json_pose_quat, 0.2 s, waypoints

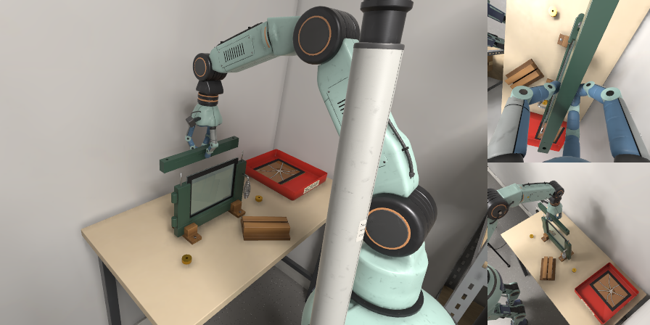R 501 180 1037, -5 5 -100, 99 15 -4, 15, tips 0 -21 146, 12 9 142, 4 9 143. Base. Camera -270 519 1450, 75 -47 -46, -48 -87 11
{"arm": {"position": [0.501, 0.180, 1.037], "rotation": [0.034, -0.654, -0.756, -0.004], "gripper": 0.015, "thumb": [0.000, -0.021, 0.146], "index": [0.012, 0.009, 0.142], "middle": [0.004, 0.009, 0.143]}, "base": [0.000, 0.000, 0.000]}

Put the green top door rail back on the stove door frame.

{"arm": {"position": [0.500, 0.149, 1.039], "rotation": [0.021, -0.653, -0.757, -0.001], "gripper": 0.043, "thumb": [0.000, 0.020, 0.114], "index": [-0.024, -0.013, 0.105], "middle": [0.037, -0.021, 0.090]}}
